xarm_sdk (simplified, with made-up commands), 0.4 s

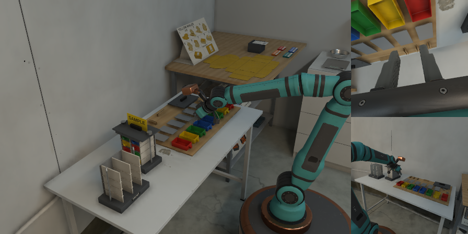R 573 -119 179, 58 -29 -76, 45 89 0, 32. Base. Camera 350 1400 1045, 18 -86 -48, -98 -20 -2
arm.set_servo_cartesian([573.3, -118.9, 179.3, 179.8, 40.1, 153.0])
arm.set_gripper_position(244)
base.move(0.0, 0.0, 0.0)

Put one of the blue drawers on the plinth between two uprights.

arm.set_servo_cartesian([524.2, -212.7, 132.5, 180.0, 43.1, 158.2])
